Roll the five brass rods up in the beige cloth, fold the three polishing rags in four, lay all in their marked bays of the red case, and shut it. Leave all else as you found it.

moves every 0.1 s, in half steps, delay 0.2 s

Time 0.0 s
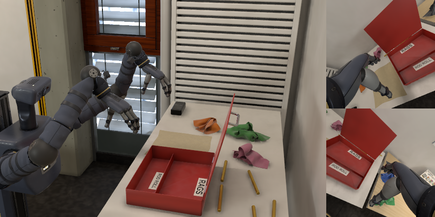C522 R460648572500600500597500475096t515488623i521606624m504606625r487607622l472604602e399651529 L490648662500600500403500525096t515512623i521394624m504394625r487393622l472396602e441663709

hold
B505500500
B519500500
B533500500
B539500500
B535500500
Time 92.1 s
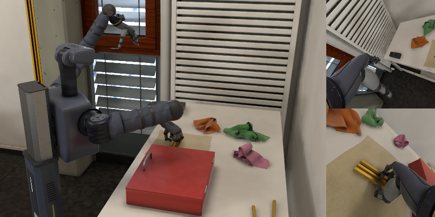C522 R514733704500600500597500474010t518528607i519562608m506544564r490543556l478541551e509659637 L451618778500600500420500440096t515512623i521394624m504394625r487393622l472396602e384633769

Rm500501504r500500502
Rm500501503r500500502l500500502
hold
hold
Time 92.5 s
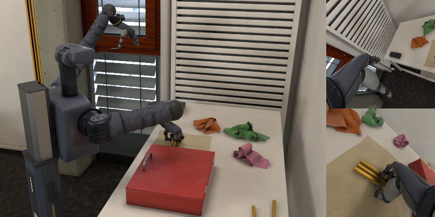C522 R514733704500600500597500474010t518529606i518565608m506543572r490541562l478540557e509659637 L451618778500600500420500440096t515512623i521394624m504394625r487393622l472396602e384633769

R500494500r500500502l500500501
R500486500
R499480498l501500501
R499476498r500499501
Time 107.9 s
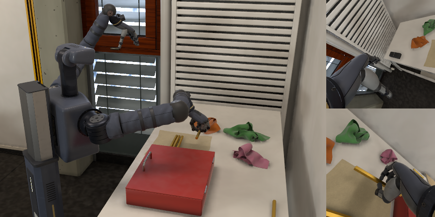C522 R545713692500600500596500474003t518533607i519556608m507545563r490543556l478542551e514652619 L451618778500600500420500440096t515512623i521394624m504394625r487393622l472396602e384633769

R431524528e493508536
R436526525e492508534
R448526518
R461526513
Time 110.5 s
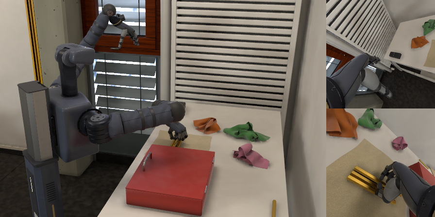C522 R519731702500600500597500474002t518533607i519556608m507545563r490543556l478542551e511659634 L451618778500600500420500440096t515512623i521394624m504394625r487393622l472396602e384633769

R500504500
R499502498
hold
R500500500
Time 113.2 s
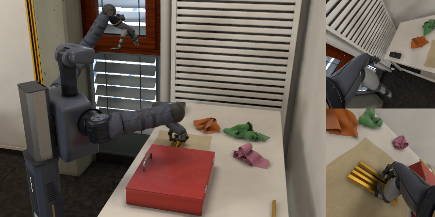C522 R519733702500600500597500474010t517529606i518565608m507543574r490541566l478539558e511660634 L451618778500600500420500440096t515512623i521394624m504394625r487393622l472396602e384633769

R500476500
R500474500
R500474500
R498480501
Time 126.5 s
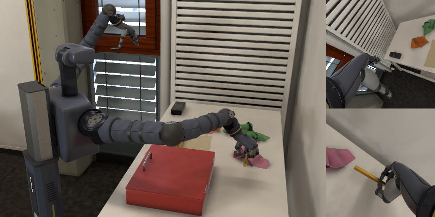C522 R590708618500600500596500473003t518533606i519557608m507545563r490543556l478541551e506654569 L451618778500600500420500440096t515512623i521394624m504394625r487393622l472396602e384633769

R469494578
R468494573
R466496573
R466498570e509484543
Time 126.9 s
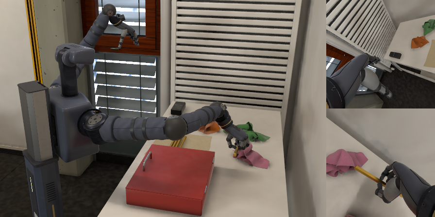C522 R583706636500600500596500473003t518533607i518557608m507545563r490543556l478541551e509652578 L451618778500600500420500440096t515512623i521394624m504394625r487393622l472396602e384633769

R465496568
R465496568
R464500566
R463502567500498500500
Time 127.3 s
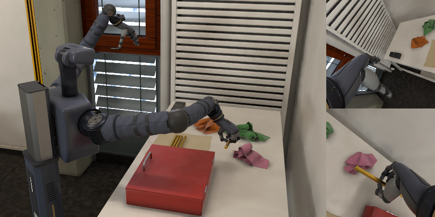C522 R576706651500600500596500473003t518533607i518557608m507545563r490543556l478541551e512649587 L451618778500600500420500440096t515512623i521394624m504394625r487393622l472396602e384633769

R461502568
R461504568
R459508569
R455510567
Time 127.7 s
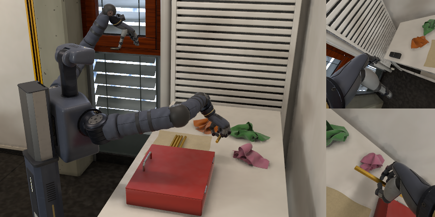C522 R568707667500600500597500474003t518533607i519557608m507545563r490543556l478541551e513648598 L451618778500600500420500440096t515512623i521394624m504394625r487393622l472396602e384633769

R453510564
R452512557
R451512551e496496549
R449512543
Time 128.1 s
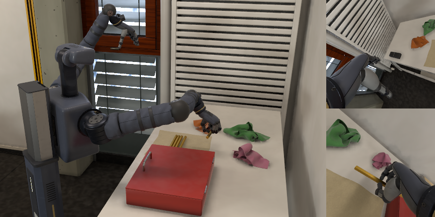C522 R558709682500600500597500474003t518533607i519557608m507545563r490543556l478541551e514648610 L451618778500600500420500440096t515512623i521394624m504394625r487393622l472396602e384633769

R446512535
R441514529
R435516531
R431520528
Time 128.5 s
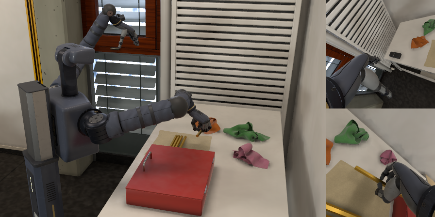C522 R547713691500600500597500474003t518533607i519557608m507545563r490543556l478541551e513648619 L451618778500600500420500440096t515512623i521394624m504394625r487393622l472396602e384633769

R428522527
R432524525
R439524523
R452524516
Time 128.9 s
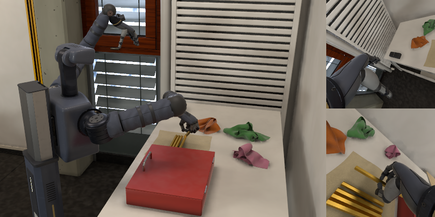C522 R532717698500600500597500474003t518533607i519557608m507545563r490543556l478541551e511649626 L451618778500600500420500440096t515512623i521394624m504394625r487393622l472396602e384633769

R463524512
R476524507
R486522503
R491520500
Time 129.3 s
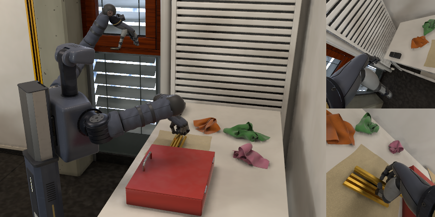C522 R521723702500600500597500474003t518533607i519557608m507545563r490543556l478541551e510651633 L451618778500600500420500440096t515512623i521394624m504394625r487393622l472396602e384633769

R492520502
R494516501
R498510501t498502498i502492495
R500504500
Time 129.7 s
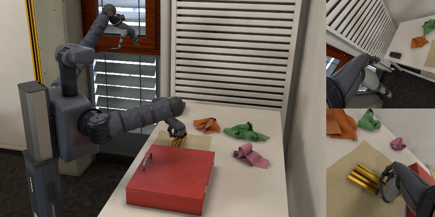C522 R518728703500600500597500474003t518533607i519557608m507545563r490543556l478541551e510654635 L451618778500600500420500440096t515512623i521394624m504394625r487393622l472396602e384633769

hold
hold
R499500498i500493496
R500502500
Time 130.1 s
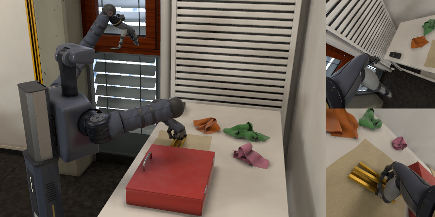C522 R518730703500600500597500474003t518533607i519556608m507545563r490543556l478541551e510655635 L451618778500600500420500440096t515512623i521394624m504394625r487393622l472396602e384633769

R500506500
R500508500
R499510498
R499510498
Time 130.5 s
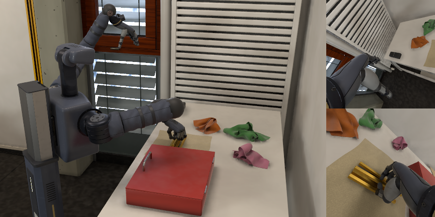C522 R518731703500600500597500474003t517533607i518556608m507545563r490543556l478541551e510655635 L451618778500600500420500440096t515512623i521394624m504394625r487393622l472396602e384633769

R500506500
R500504500
hold
hold
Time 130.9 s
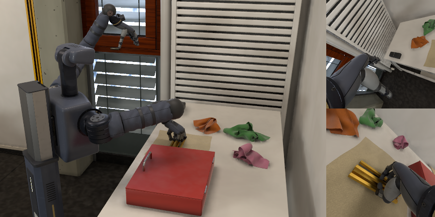C522 R518732703500600500597500474003t517533607i519556608m507545563r490543556l478541551e510656635 L451618778500600500420500440096t515512623i521394624m504394625r487393622l472396602e384633769

R500504500t499502499i501495497
Rt500501499i501498499
Rt500499500i500501500
Rt500497500i500502500
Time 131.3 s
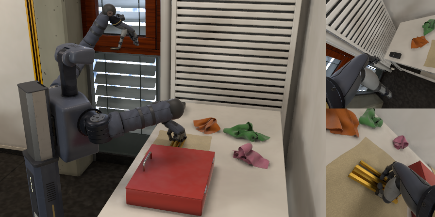C522 R518733703500600500597500474003t517533607i519556607m507545563r490543556l478541551e510657636 L451618778500600500420500440096t515512623i521394624m504394625r487393622l472396602e384633769

Rt500496501i499504500
Rt500495500i499505500
Ri499506500m500499505r500499502l500499501
Rt500499499m500499506r500498506l500498505
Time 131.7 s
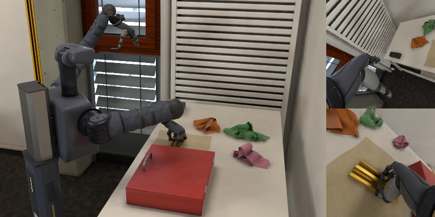C522 R518733703500600500597500474006t517530607i519558607m507545563r490543556l478541551e510657636 L451618778500600500420500440096t515512623i521394624m504394625r487393622l472396602e384633769

Rt500502500m500500506r500500505l500499504
Rt500502500m500500506r500499503l500499503
Rm500500505r500500502l500500502
Rm499499504r500500502
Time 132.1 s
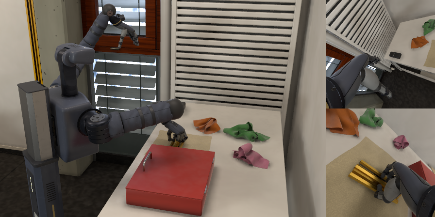C522 R518733703500600500597500474011t517528606i518564607m507544568r490541561l478540555e510657636 L451618778500600500420500440096t515512623i521394624m504394625r487393622l472396602e384633769

Rr500501503l501500502
Rm500500501r500500502
Rm500500501r500500502l501500502
hold
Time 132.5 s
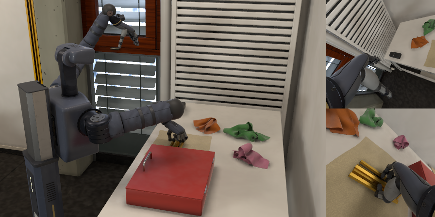C522 R518733703500600500597500474010t517529607i518565607m506543573r490541563l478540557e510657636 L451618778500600500420500440096t515512623i521394624m504394625r487393622l472396602e384633769

Rr500499501
Rr500499501l500499501
R500494500
R500488500
R499480498
R499476498
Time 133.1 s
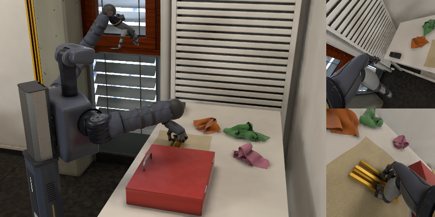C522 R518733703500600500597500474010t517529607i518565607m506543574r490540566l479539559e510657636 L451618778500600500420500440096t515512623i521394624m504394625r487393622l472396602e384633769

R500474500
R498474501
R498480501
R500486500
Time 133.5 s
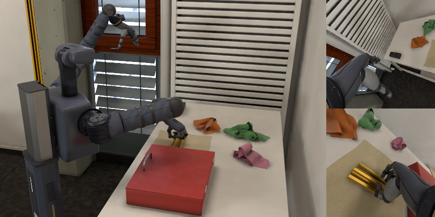C522 R518728703500600500597500474010t517529607i518565607m506543574r490540566l479539560e510654635 L451618778500600500420500440096t515512623i521394624m504394625r487393622l472396602e384633769

hold
hold
hold
hold
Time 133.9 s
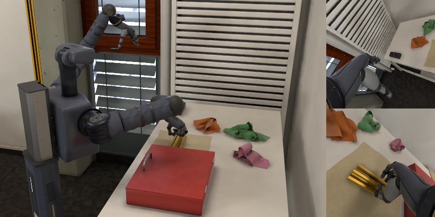C522 R518725703500600500597500474010t517529607i518565607m506543574r490540566l479539560e510652634 L451618778500600500420500440096t515512623i521394624m504394625r487393622l472396602e384633769

R500490500500498500500t500496500i500504500
R499478498500496500500t499488501i498512500
R500468496500494500500t498488501
R501462495500490500500i499508500
R500462493500488500500t499497499
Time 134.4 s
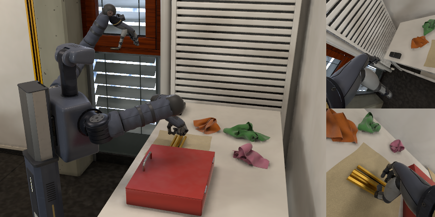C522 R518722703500600500597500476016t517525607i517569608m506543574r490540566l479539560e510651633 L451618778500600500420500440096t515512623i521394624m504394625r487393622l472396602e384633769

R500466491500486500500
R500470488500480500500
R503474485500474500500
R503476482500472500500
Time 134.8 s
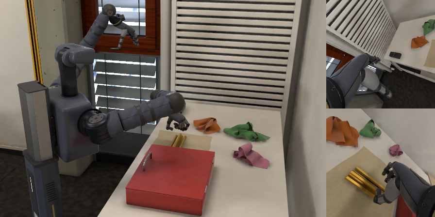C522 R518714701500600500599500484028t516517607i516577608m506543574r490540566l479539560e510646629 L451618778500600500420500440096t515512623i521394624m504394625r487393622l472396602e384633769

R503474477500472500500e503480450
R505476472500472500500
R504478468500474500500
R505480465500474500500
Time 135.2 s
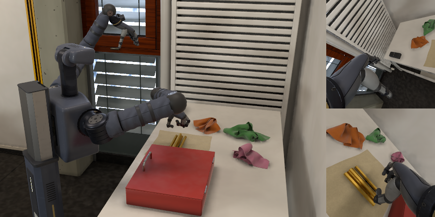C522 R519709697500600500600500505028t516517607i516577608m506543574r490540566l479539560e511643619 L451618778500600500420500440096t515512623i521394624m504394625r487393622l472396602e384633769

R506482462501472502500
R507486459501472502500
R507488457500474500500
R506492462500480500500
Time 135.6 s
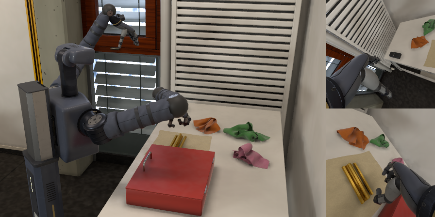C522 R520704690500600500597500526028t516517607i516577608m506543574r490540566l479539560e512642605 L451618778500600500420500440096t515512623i521394624m504394625r487393622l472396602e384633769

R503496473500486500500
R502498487500492500500
hold
hold
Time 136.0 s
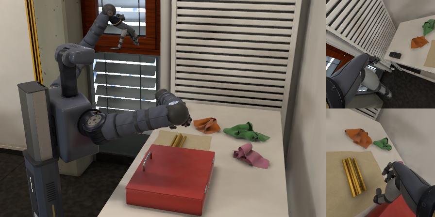C522 R521702682500600500591500541028t516517607i516577608m506543574r490540566l479539560e511644591 L451618778500600500420500440096t515512623i521394624m504394625r487393622l472396602e384633769

hold
R499500498
Rt501498504i500503506m500500504r500500501
Rt504491512i500512514m499505522r500498512l501499504
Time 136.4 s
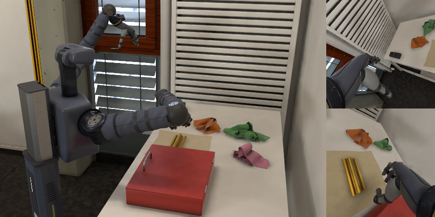C522 R521702681500600500591500542028t516517607i516577608m506543574r490540566l479539560e511644591 L451618778500600500420500440096t515512623i521394624m504394625r487393622l472396602e384633769

Rt500482517i502522516m498528544r498512541l501501526
Rt498475513i504524510m498552545r497546554l497524546
Rt498481505i505515503m499552528r497562542l492559540
Rt499488500m500533510r499551517l492563518
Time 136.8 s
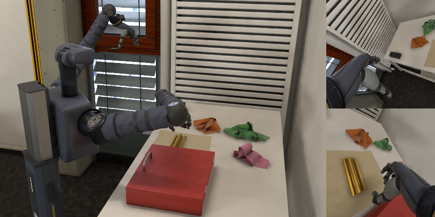C522 R521702681500600500591500542056t518504622i517595624m505556608r489541593l480536575e511644590 L451618778500600500420500440096t515512623i521394624m504394625r487393622l472396602e384633769

Ri502501500m500519500r501527501l497540499
Rr500512498l500516494
Rl500506497
hold
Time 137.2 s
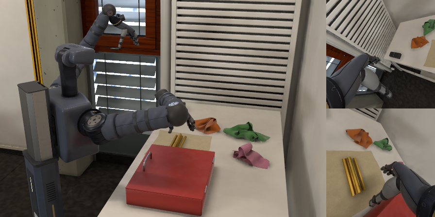C522 R521702681500600500591500542096t516488623i521604625m504603626r488602623l472600605e511644590 L451618778500600500420500440096t515512623i521394624m504394625r487393622l472396602e384633769

R500492500e499488503 L500492500e500492500
R500478500e499474503 L500476500e500476500
R498462501e500462500 L499462498e500462500
R500450500e500456500 L499452498e501454497
